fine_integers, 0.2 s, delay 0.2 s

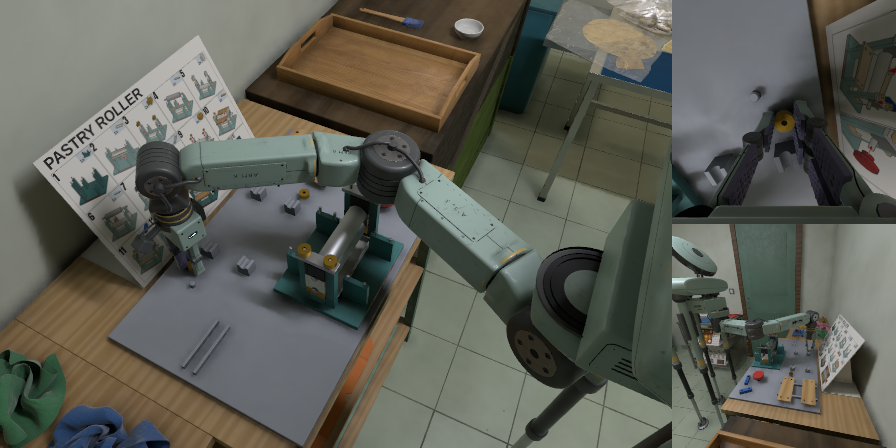R 853 54 33, 0 0 -100, 97 -26 0, 21. Camera 345 428 845, 29 -56 -77, -88 -47 0
85342,5403,3295,-24894,-19129,-58,2126

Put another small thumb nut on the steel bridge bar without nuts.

85340,5408,3894,-24900,-19128,-65,1518
